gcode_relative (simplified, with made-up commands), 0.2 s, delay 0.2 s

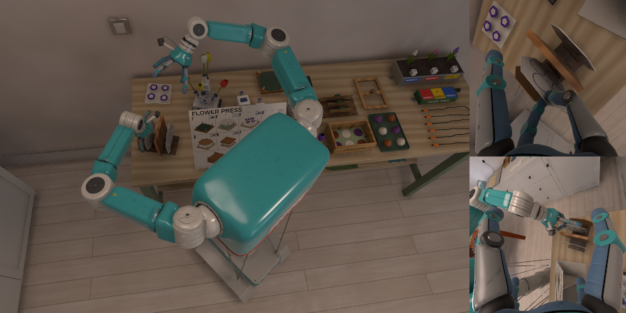R 519 -45 424, -1 74 -67, 0 -67 -74, 126, tips 0 -83 117, 82 0 117, 0 82 117, -82 0 118. L 549 102 179, 25 -28 -93, -79 -61 -3, 0, tips 0 3 121, 85 0 117, 0 -5 122, -85 0 117. Base. Camera -193 380 1390, 29 -34 -89, -71 -70 4

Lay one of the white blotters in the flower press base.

T2 G91 G1 X21.4 Y-3.2 Z47.0 A-7.2 B2.7 C9.7 S0.3
T2 M100 (index) -1.7 0.0 1.3
T2 M100 (ring) 1.7 0.0 1.3
